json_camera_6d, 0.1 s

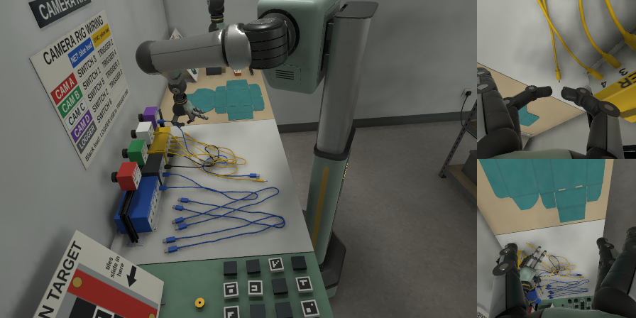R -88 -513 1392, 6 79 61, 100 -3 -6, 126, tips 0 -76 145, 23 102 129, 0 74 147, -23 102 129. L -254 -168 1382, 1 60 80, -86 42 -31, 12, tips 0 16 129, 23 -101 131, 0 -14 130, -23 -103 129. Base. Camera 791, -5 -78 -62
{"right": {"position": [-0.088, -0.513, 1.392], "rotation": [0.027, -0.615, 0.788, 0.998, -0.027, -0.056], "gripper": 0.126, "thumb": [0.000, -0.076, 0.145], "index": [0.023, 0.102, 0.129], "middle": [0.000, 0.074, 0.147], "ring": [-0.023, 0.102, 0.129]}, "left": {"position": [-0.254, -0.168, 1.382], "rotation": [0.518, 0.678, -0.522, -0.855, 0.419, -0.305], "gripper": 0.012, "thumb": [0.000, 0.016, 0.129], "index": [0.023, -0.101, 0.131], "middle": [0.000, -0.014, 0.130], "ring": [-0.023, -0.103, 0.129]}, "base": [0.000, 0.000, 0.000]}

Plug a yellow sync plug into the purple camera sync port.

{"right": {"position": [-0.088, -0.513, 1.391], "rotation": [0.027, -0.616, 0.788, 0.998, -0.027, -0.055], "gripper": 0.126, "thumb": [0.000, -0.076, 0.145], "index": [0.023, 0.103, 0.129], "middle": [0.000, 0.074, 0.147], "ring": [-0.023, 0.103, 0.129]}, "left": {"position": [-0.254, -0.161, 1.401], "rotation": [0.493, 0.698, -0.520, -0.870, 0.397, -0.292], "gripper": 0.012, "thumb": [0.000, 0.017, 0.129], "index": [0.023, -0.103, 0.128], "middle": [0.000, -0.014, 0.130], "ring": [-0.023, -0.102, 0.129]}, "base": [0.000, 0.000, 0.000]}
